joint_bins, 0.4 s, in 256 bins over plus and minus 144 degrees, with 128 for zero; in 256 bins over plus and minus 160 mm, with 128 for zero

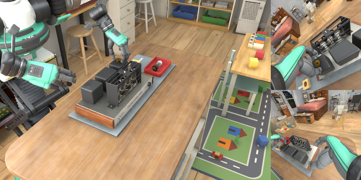R joints 59 68 -41 122 -82 54 -136, 452 -100 270, -20 68 -70, 96 29 0, 65, tips 15 7 124, 24 87 125, 6 87 125, -10 40 66, -22 39 60. L joints 101 88 -95 144 55 -73 68, 401 255 160, 0 0 -100, -99 -12 0, 38, tips 15 -20 124, 24 -73 125, 6 -74 125, -10 -40 66, -21 -39 60. Torso joints 241. Base. Camera 1071 -517 738, -47 64 -60, 81 59 0

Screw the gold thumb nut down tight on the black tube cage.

128 128 128 128 128 128 128 175 128 128 128 128 128 128 128 128 128 128 128 128 128 128 128 128 128 128 128 128 128 128 77 128 124 128 128 132 128 128 132 128 128 128 128 128 128 128 128 128 128 128
